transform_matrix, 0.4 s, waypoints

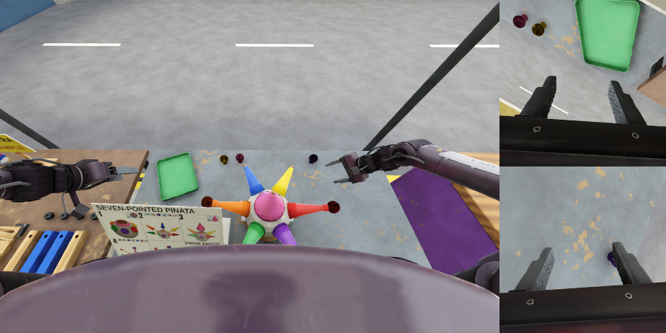R 491 -365 927, 26 43 -87, 79 43 44, 70. L 395 403 1088, 55 -26 -80, -14 91 -39, 62. Base. Head 0 57. Camera 123 0 1558, 54 0 -84, 0 -100 0
right matrix: -0.557 0.790 0.257 0.491 0.799 0.425 0.425 -0.365 0.227 0.442 -0.868 0.927; gripper: 0.070
left matrix: -0.824 -0.140 0.548 0.395 -0.325 0.911 -0.256 0.403 -0.464 -0.389 -0.796 1.088; gripper: 0.062
base: 0.000 0.000 0.000
head: -0.002 1.002

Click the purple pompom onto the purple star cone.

right matrix: -0.092 0.917 0.389 0.528 0.923 -0.068 0.379 -0.368 0.373 0.394 -0.840 0.908
left matrix: -0.826 -0.140 0.547 0.395 -0.326 0.909 -0.260 0.404 -0.461 -0.393 -0.796 1.087
